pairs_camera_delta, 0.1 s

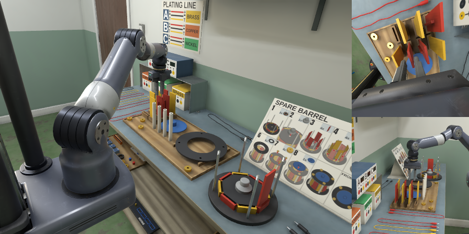R -90 -135 1210, -4 89 45, 79 -25 56, 22. Base. Camera 605, 4 -89 -45

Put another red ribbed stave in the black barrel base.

position x=+1 y=+1 z=-1 | base forward=+0 left=+0 turn_left=+0.0
